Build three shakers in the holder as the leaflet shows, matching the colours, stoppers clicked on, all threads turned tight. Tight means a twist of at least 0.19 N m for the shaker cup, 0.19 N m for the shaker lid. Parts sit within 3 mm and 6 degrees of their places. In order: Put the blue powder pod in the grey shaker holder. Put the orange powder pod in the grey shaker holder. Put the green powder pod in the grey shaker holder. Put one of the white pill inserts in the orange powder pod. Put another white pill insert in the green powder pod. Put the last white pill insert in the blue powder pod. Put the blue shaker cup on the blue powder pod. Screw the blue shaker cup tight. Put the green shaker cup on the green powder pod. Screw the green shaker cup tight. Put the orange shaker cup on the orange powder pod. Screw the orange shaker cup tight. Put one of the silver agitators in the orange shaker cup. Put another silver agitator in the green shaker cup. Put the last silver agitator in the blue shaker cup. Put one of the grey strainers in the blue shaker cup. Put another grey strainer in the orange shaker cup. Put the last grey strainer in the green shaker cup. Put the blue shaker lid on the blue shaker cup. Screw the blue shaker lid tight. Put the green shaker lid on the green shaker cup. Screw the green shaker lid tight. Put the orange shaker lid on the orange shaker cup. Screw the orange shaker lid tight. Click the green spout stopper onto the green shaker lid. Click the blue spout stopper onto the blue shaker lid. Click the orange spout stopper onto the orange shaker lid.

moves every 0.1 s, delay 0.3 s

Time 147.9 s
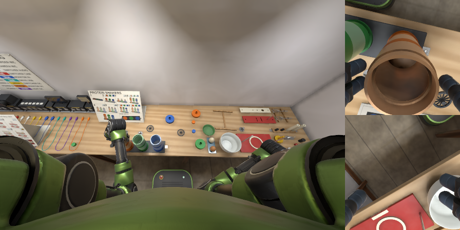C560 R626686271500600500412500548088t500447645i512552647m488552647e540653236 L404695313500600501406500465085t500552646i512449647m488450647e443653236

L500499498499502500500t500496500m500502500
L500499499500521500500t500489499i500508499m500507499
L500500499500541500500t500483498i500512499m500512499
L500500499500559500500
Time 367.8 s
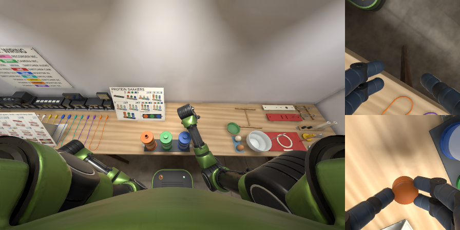C560 R516685345500600500460500408021t500482643i512521646m488520646e546653255 L367686270500600499413500451043t500531645i512470647m488470646e453653236

R437474473499495501500
R438475471499495501500
R438476469499496501500
R439477467499496501500t500528486m500473488
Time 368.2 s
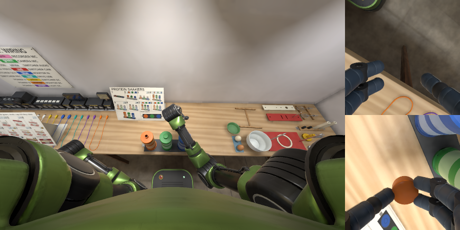C560 R496677338500600500464500407021t500482643i512521646m488520646e539651259 L367686270500600499413500451043t500531645i512470647m488470646e453653236

R440478464500496501500
R441480462500495501500
R443485460500495500500
R447491460499496500500
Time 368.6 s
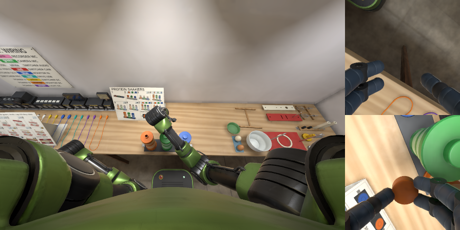C560 R477669329500600499469499405021t500482643i512521646m488519646e530649262 L367687270500600499413500451043t500531645i512470647m488470646e453653236

R459501467499497500500
R472510476499498501500
R486511486
R494507493
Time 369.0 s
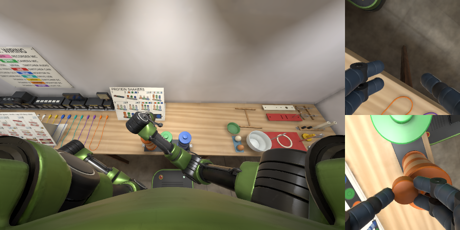C560 R459665317500600499473499404021t500482643i512521646m488519646e521647261 L367687270500600499413500451043t500531645i512470647m488470646e454653236

hold
R500501498
hold
hold
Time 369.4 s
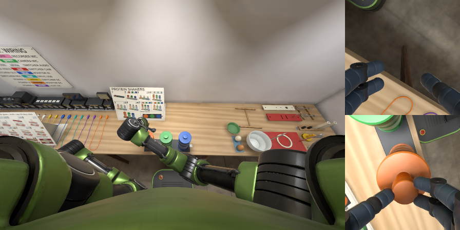C560 R454668313499600499475498403021t500482643i512521646m488519646e520646260 L367687270500600499413500451043t500531645i512470647m488470646e454653236

hold
hold
R502499499t500527487i500470485
R503499499
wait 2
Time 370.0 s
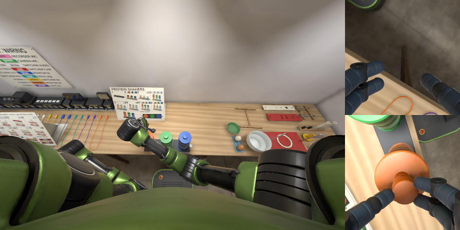C560 R454668313499600498475498403021t500482643i512521646m488519646e520646260 L367687270500600499413500451043t500531645i512470647m488470646e454653236

hold
R502500499500500501500
R503500499
R503501500
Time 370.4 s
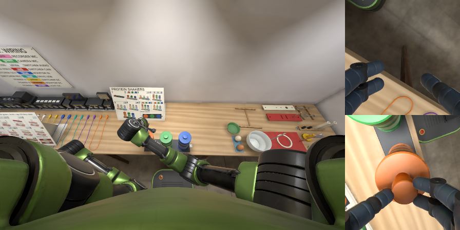C560 R454668313499600498475498403021t500481644i512520646m488519646e520647260 L367687270500600499413500451043t500531645i512470647m488470646e453653236

R503502500500500501500
R502505499
R502507499
R501509499
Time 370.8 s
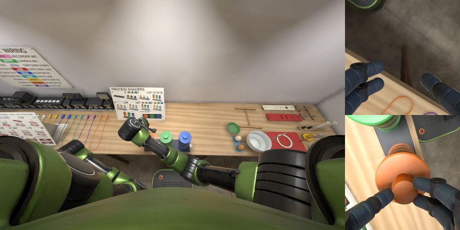C560 R455669313498600498475498403021t500481644i512520646m488519646e521647260 L367687270500600499413500451043t500531645i512470647m488470646e453653236

R501509499
R501507499
hold
hold
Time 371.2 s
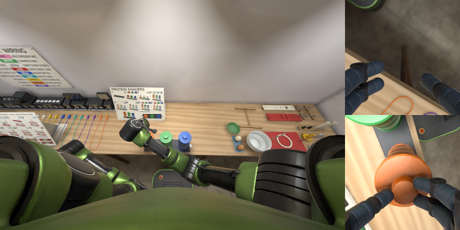C560 R455671313498600498475498403021t500481644i512520646m488519646e522647259 L367687270500600499413500451043t500531645i512470647m488470646e453653236

hold
R501505499
R501510499
R501513499
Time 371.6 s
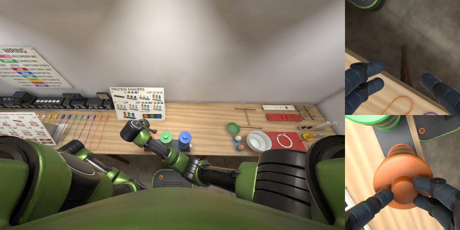C560 R455672313498600498475498403021t500481644i512520645m488519646e522647259 L367687270500600499413500451043t500531645i512470647m488470646e453653236

R502515499
R502515499t500531483i500474490m500476489
R502513499
R502507499
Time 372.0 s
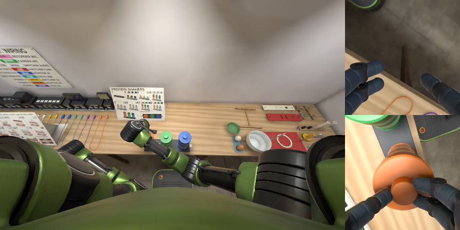C560 R454673313497600499475498403021t500481644i512520644m488517645e522648260 L367687271500600500413500451043t500531645i512470647m488470646e453653237

R502502499
R502497499
R502493499
R502492499
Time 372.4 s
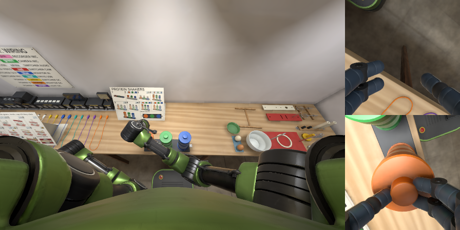C560 R454673313497600498475498403020t500481643i512520645m488517645e522648260 L367687271500600500413500451043t500531645i512470647m488470646e453653236

Rt500529486i500475491m500478491
Rt500523490i500479493m500482493
Rt500526487i500476491m500479491
Rt500530485i500474490m500476490
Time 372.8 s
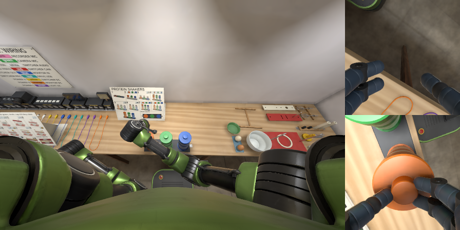C560 R455672313498600498475497403021t500481643i512521646m488518646e522647259 L367686270500600499413500451043t500531645i512470647m488470646e454653236

Rt500531484i500472489m500475489
R501499499
R501502499
R501504499t500524489i500479492m500481492
Rt500509497i500493498m500493498
R501501499t500499500i500501500m500501500
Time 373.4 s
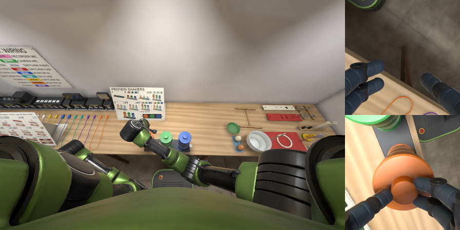C560 R455672313498600498475497403021t500481644i512521646m488518646e522647259 L367686270500600499413500451043t500531645i512470647m488470646e454653236

R501498499t500498500i500502500m500502500
R502496499t500497500i500503500m500503500
R502488499t500497500i500504500m500504500
R505479501t500492500i500507500m500510500
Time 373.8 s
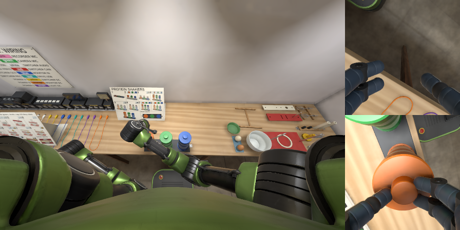C560 R455673313498600498475498403026t500478644i512523646m488520646e523648259 L367687270500600499413500451043t500531645i512470647m488470646e453653236

R517474509500504500500t500493501i500505500
R532474518500508500500m500506500
R549480526500512500500t500497501
R560486530500515499500
